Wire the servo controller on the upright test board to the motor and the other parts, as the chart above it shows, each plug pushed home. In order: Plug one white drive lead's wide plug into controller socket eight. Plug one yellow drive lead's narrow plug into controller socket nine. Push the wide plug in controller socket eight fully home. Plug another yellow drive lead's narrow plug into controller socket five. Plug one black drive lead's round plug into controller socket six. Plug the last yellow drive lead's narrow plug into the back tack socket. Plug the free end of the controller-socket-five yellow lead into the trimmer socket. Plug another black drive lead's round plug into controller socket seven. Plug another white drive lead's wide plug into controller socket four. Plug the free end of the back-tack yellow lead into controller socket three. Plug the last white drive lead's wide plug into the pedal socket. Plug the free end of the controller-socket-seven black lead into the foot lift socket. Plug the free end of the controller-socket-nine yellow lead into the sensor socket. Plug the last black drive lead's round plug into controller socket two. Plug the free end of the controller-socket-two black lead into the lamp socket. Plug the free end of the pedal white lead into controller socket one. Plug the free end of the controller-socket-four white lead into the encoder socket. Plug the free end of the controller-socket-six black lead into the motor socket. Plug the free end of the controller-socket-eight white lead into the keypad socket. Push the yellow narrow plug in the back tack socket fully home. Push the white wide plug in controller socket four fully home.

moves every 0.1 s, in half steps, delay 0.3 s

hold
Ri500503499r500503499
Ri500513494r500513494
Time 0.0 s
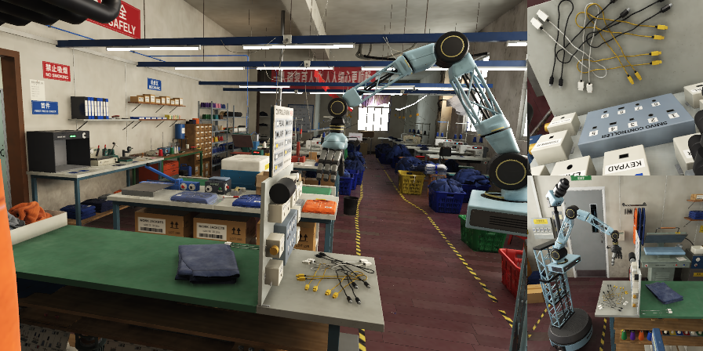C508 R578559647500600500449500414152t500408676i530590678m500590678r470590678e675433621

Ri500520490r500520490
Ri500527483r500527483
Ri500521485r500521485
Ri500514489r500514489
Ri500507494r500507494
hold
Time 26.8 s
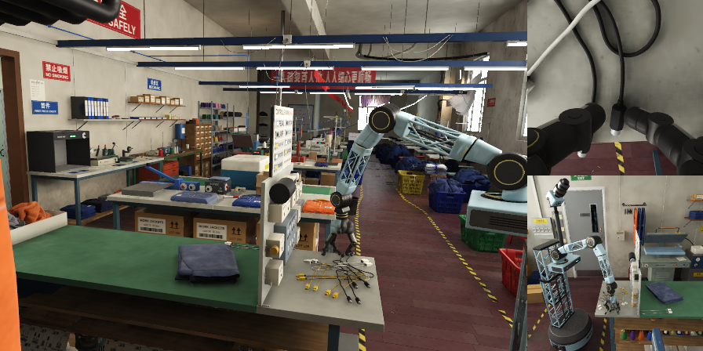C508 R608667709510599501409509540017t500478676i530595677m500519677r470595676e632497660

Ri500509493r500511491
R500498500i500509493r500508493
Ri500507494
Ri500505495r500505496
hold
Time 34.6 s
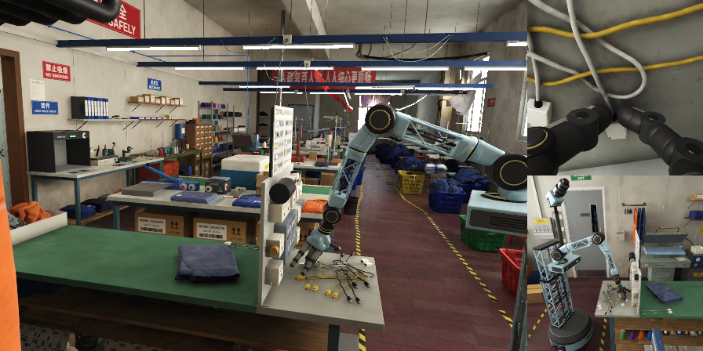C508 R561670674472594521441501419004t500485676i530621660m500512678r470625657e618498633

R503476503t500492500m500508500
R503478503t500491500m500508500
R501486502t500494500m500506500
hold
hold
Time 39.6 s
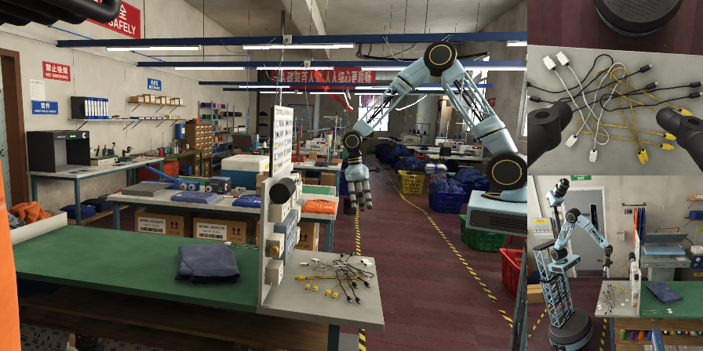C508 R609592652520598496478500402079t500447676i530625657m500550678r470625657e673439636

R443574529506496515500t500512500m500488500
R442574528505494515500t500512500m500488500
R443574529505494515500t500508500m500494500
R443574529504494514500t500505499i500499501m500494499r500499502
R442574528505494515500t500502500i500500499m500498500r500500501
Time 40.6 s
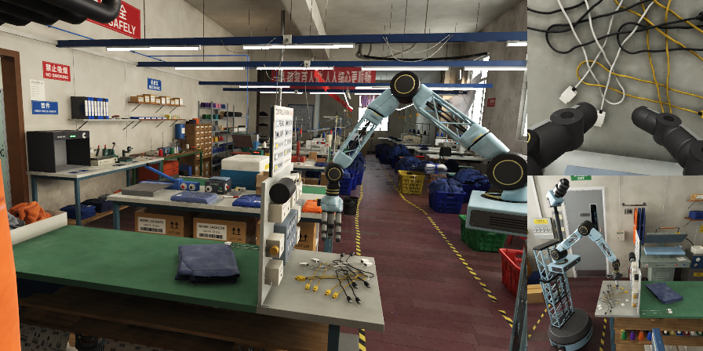C508 R579631667499600502486502401031t500471676i530621660m500526678r470624658e648466651

R443572529505494515500i500505496m500501500
R444568527504496514500i500505496
R454560520502496510500i500502498
R467552514503498507500
R482546508
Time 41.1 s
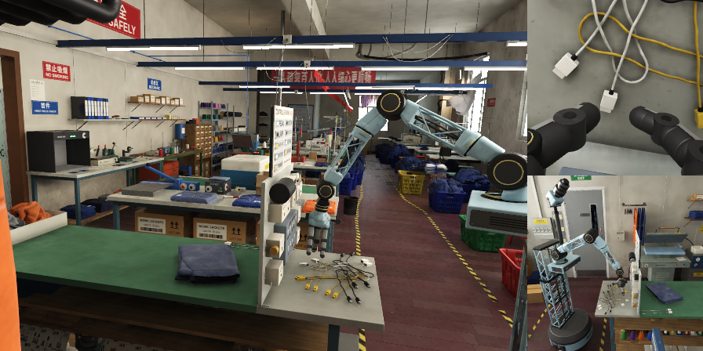C508 R562652675486599505491504401028t500473676i530624658m500524678r470625657e635488657

R493538503
R501528502
R501518502
R500508500
R499502498
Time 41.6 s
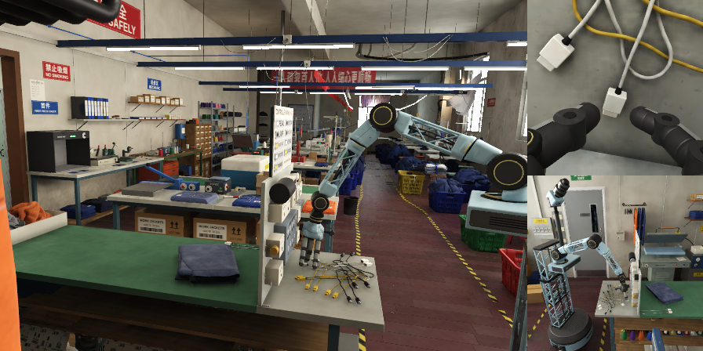C508 R557664677483598506491505400028t500473676i530625657m500525678r470625657e631499658

hold
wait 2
R498502501
R498506501
R498510501501500502500
R498510501
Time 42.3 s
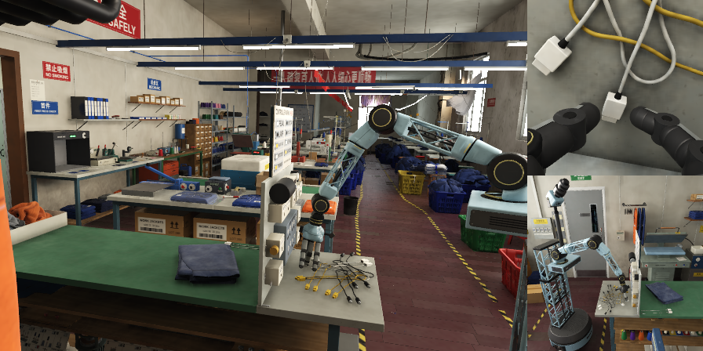C508 R557665677483598507491505400028t500473676i530625657m500525678r470625657e630500658

R500510500
R500510500
R500510500
R500508500
R500506500
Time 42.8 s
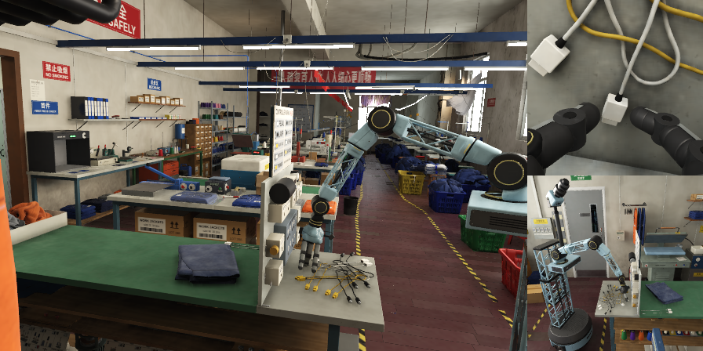C508 R557667677482598507491505401028t500473676i530625657m500525678r470625657e629502658

R500504500
R500504500
R500504500
R500506500
R500506500
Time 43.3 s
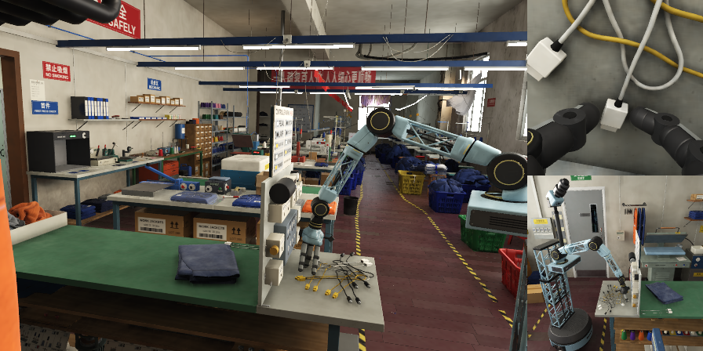C508 R556670677482598507491505401028t500473676i530625657m500525678r470625657e628503658

R500500500
Rm500501501
Rm500501501
hold
Rm500501501
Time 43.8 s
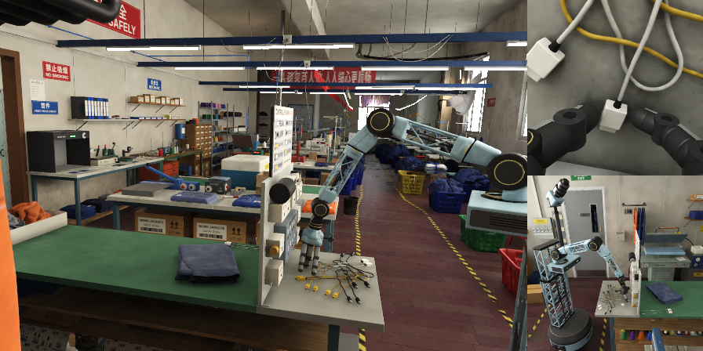C508 R556670677482598507491505401028t500473676i530625657m500524677r470625657e629504658

hold
Rm500501501
R501508502
R501512502t500502500m500499501
R501512502500500500500t500505500m500496501
R501512502
Rt500504500m500496501
R502512504t500501500m500496501
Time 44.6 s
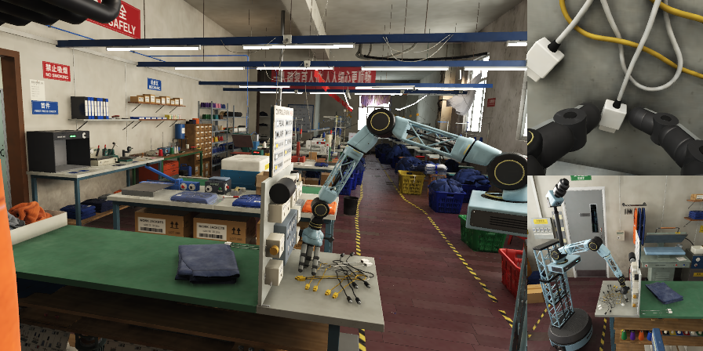C508 R556670677482598506492505400024t500475676i530625657m500523677r470625657e629504659

Rt500505498i500498501m500493498r500499501
Rt500513495i500494505m500481493r500493506
Rt500521491i500493506m500469486
Rt500521491i500492506m500469486r500492506
Ri500492506r500492506
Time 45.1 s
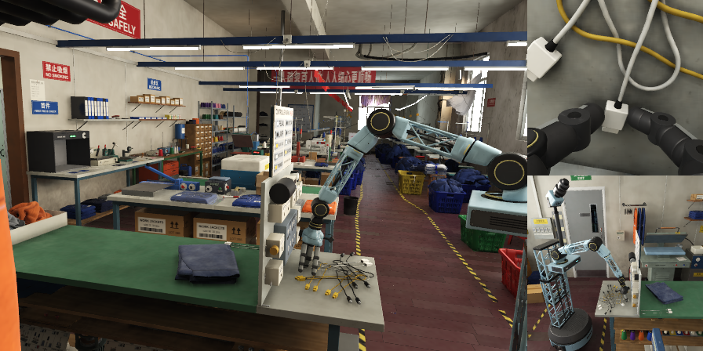C508 R556670677482598506492504400018t500479675i530622659m500520676r470623659e629504659

R501506502i500492506r500492506
R501496502i500492505r500492505
R501486502i500492505r500492505
R501472502i500492505r500492505
R500464500t500518493i500492505m500473489r500492505
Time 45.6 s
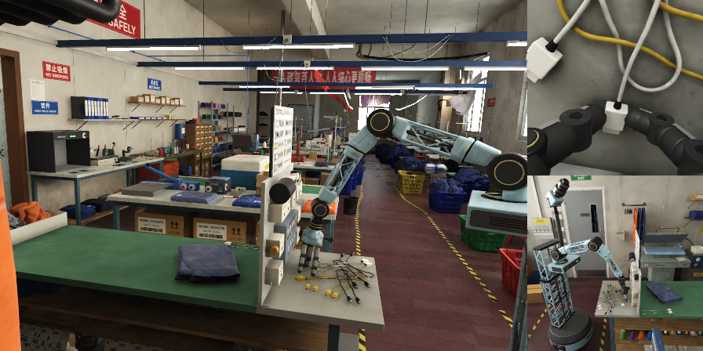C508 R556670677482598506491505400016t500479675i530613666m500519676r470610668e629504659

R500458500t500512496i500492505m500481493r500492505
R500460500t500508498i500491504m500487496r500494503
R500474500t500508497i500493503r500497501
R502492499t500509497i500495502
Rr500498500
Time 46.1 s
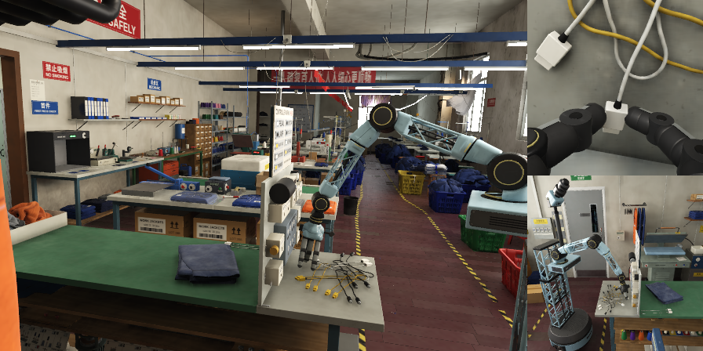C508 R556661677482598507491505401017t500479675i530599674m500519677r470598675e631496658

hold
R503500503500502500500
R508500509500508500500
R515500520500518500500
R528500534500532500500
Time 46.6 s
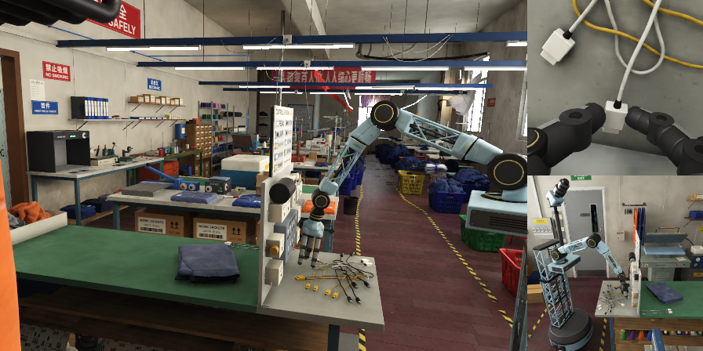C508 R557660677482598507491505401017t500479675i530595676m500519677r470595676e632496658

R541500548500544500500t500510496m500485494
R548500555500552500500t500513495m500481492
R549500557500554500500t500515494m500478491
R550500559500554500500t500517493m500475489
R552500558500556500500t500519492m500472487
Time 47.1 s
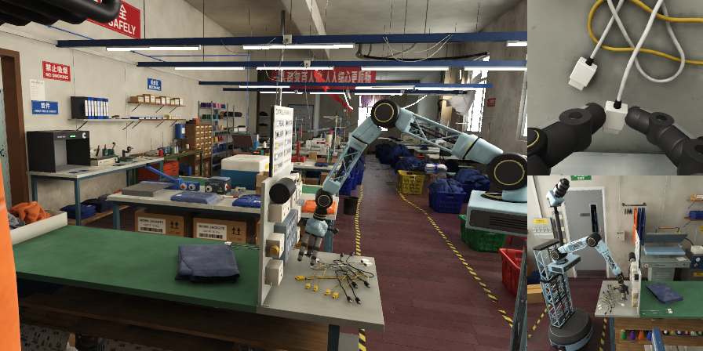C508 R564660686484598511465505407017t500479675i530595676m500519677r470595676e632494656

R555502550499562498500t500521491m500469485
R554504539501566497500
R558508527502570499500m500468485r500499501
R561510519502574499500
R564512516499574498500
